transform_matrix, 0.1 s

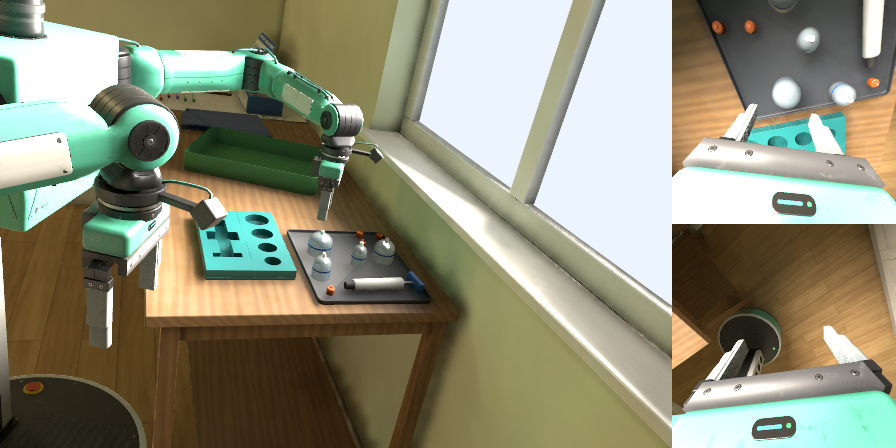R 421 -396 242, 0 0 -100, 0 -100 0, 110. L 580 293 118, 0 0 -100, 0 -100 0, 74. Base. Camera 652 -928 633, -3 91 -41, 98 11 18
right matrix: 1.000 0.000 -0.002 0.421 0.000 -1.000 0.002 -0.396 -0.002 -0.002 -1.000 0.242; gripper: 0.110
left matrix: 1.000 0.001 -0.003 0.580 0.001 -1.000 0.003 0.293 -0.003 -0.003 -1.000 0.118; gripper: 0.074
base: 0.000 0.000 0.000

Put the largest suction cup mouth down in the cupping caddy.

right matrix: 1.000 0.000 -0.001 0.421 0.000 -1.000 0.001 -0.396 -0.001 -0.001 -1.000 0.242
left matrix: 1.000 0.001 -0.003 0.583 0.001 -1.000 0.003 0.291 -0.003 -0.003 -1.000 0.114
